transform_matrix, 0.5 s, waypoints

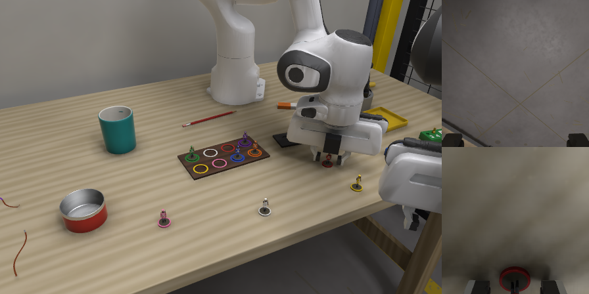R 340 -38 20, 0 0 -100, -3 100 0, 38. L 648 134 148, 0 0 -100, 0 100 0, 80. Camera 1080 -36 508, -78 -28 -55, -34 94 0
right matrix: -0.999 -0.032 -0.001 0.340 -0.032 0.999 0.000 -0.038 0.001 0.000 -1.000 0.020; gripper: 0.038
left matrix: -1.000 0.001 0.001 0.648 0.001 1.000 0.000 0.134 -0.001 0.000 -1.000 0.148; gripper: 0.080

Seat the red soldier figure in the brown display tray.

right matrix: -0.999 -0.033 0.002 0.340 -0.033 0.999 0.000 -0.038 -0.002 0.000 -1.000 0.014; gripper: 0.022
left matrix: -1.000 0.000 0.001 0.648 0.000 1.000 0.000 0.134 -0.001 0.000 -1.000 0.148
